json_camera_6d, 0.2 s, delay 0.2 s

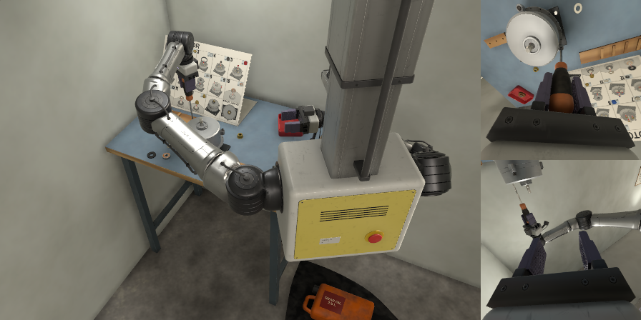R 160 -134 1445, -99 10 -4, 10 69 -72, 56. L -193 -274 1525, 5 72 69, -59 -54 60, 29. Base. Camera 1922, -4 -72 -69
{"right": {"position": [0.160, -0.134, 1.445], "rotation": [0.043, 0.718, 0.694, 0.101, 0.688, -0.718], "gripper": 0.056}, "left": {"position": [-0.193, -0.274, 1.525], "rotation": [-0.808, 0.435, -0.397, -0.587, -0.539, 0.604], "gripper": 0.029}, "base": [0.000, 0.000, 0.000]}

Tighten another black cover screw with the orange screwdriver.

{"right": {"position": [0.160, -0.134, 1.445], "rotation": [0.043, 0.718, 0.695, 0.101, 0.689, -0.718], "gripper": 0.056}, "left": {"position": [-0.192, -0.271, 1.526], "rotation": [-0.945, -0.201, 0.259, 0.325, -0.668, 0.669], "gripper": 0.024}, "base": [0.000, 0.000, 0.000]}
